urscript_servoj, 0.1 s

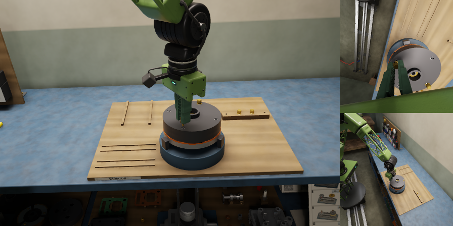R joints 11 27 111 1 42 -166, 744 -127 145, 0 1 -100, 42 91 0, 11. Torso joints 577. Base. Camera 218 -441 538, 71 48 -51, 54 -84 -4
servoj([0.1863, 0.4740, 1.9389, 0.0097, 0.7339, -2.9027])
rq_move(229)
set_torso([0.577])
set_base([0.000, 0.000, 0.0000])

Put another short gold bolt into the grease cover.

servoj([0.1863, 0.4761, 1.9408, 0.0098, 0.7295, -2.9019])
rq_move(254)
set_base([0.000, 0.000, -0.0001])
